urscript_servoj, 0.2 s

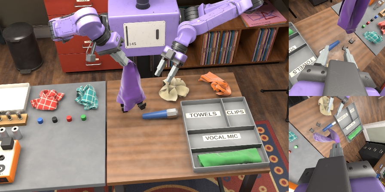R joints 121 27 97 57 -3 -130 -65, 522 -102 386, -3 50 -86, 36 81 46, 2. L joints 150 54 53 138 -71 -44 48, 409 57 192, 48 -52 -71, -73 -68 0, 50. Torso joints 617. Base. Camera 1461 -80 1177, -69 4 -72, 8 100 -2
servoj([2.1124, 0.4643, 1.6896, 0.9976, -0.0453, -2.2694, -1.1395]) # right
rq_move(250) # right
servoj([2.6205, 0.9347, 0.9194, 2.4073, -1.2348, -0.7678, 0.8405]) # left
rq_move(119) # left
set_torso([0.617])
set_base([0.000, 0.000, 0.0000])

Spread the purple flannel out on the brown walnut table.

servoj([2.1070, 0.4303, 1.6884, 0.9308, 0.0400, -2.3659, -1.1879]) # right
rq_move(247) # right
servoj([2.6238, 0.9523, 0.9192, 2.4125, -1.2207, -0.7761, 0.8192]) # left
